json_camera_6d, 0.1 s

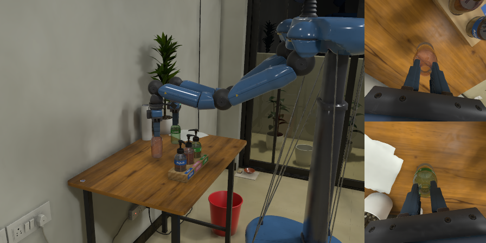R -38 5 2037, -1 95 30, -14 29 -94, 23. L -124 56 1754, 0 96 29, 15 29 -95, 23. Base. Camera 1500, 1 -95 -30
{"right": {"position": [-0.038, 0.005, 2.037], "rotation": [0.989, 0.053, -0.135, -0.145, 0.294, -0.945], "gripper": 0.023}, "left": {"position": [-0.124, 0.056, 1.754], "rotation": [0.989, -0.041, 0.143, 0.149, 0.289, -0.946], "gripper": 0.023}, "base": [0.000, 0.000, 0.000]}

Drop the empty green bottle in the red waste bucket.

{"right": {"position": [-0.035, -0.022, 2.028], "rotation": [0.989, 0.061, -0.133, -0.145, 0.293, -0.945], "gripper": 0.000}, "left": {"position": [-0.111, 0.054, 1.764], "rotation": [0.984, -0.035, 0.172, 0.175, 0.307, -0.936], "gripper": 0.000}, "base": [0.000, 0.000, 0.000]}
